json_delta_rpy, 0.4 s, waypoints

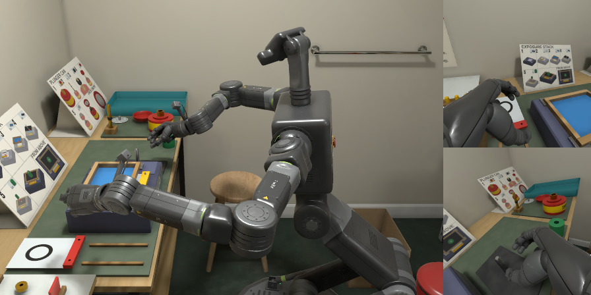R 581 -101 123, 70 37 -61, 47 -88 0, 38, tips 15 21 125, 24 73 125, 7 73 125, -10 40 66, -21 39 60. L 562 421 189, 30 -63 -72, -95 -23 -20, 70, tips 15 -4 124, 24 -89 125, 6 -89 125, -10 -41 66, -21 -39 60. Base. Camera 1 1318 831, 19 -88 -44, -98 -22 0

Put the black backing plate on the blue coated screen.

{"right": {"position": {"x": 52.1, "y": 26.8, "z": -46.9}, "rotation": {"roll": -0.1, "pitch": 0.1, "yaw": 0.1}, "grip": 0.40, "thumb": {"thumb_x": 0.1, "thumb_y": -0.2, "thumb_z": 0.0}, "ring": {"ring_x": 0.0, "ring_y": 0.1, "ring_z": 0.2}, "little": {"little_x": -0.4, "little_y": -0.7, "little_z": 0.5}}, "left": {"position": {"x": -0.2, "y": 0.2, "z": 0.0}, "grip": 0.72, "thumb": {"thumb_x": 0.1, "thumb_y": -0.6, "thumb_z": 0.0}, "index": {"index_x": 0.0, "index_y": 0.3, "index_z": -0.1}, "middle": {"middle_x": 0.0, "middle_y": 0.4, "middle_z": 0.0}, "ring": {"ring_x": 0.0, "ring_y": 0.2, "ring_z": -0.7}, "little": {"little_x": 0.3, "little_y": 0.0, "little_z": 0.2}}}
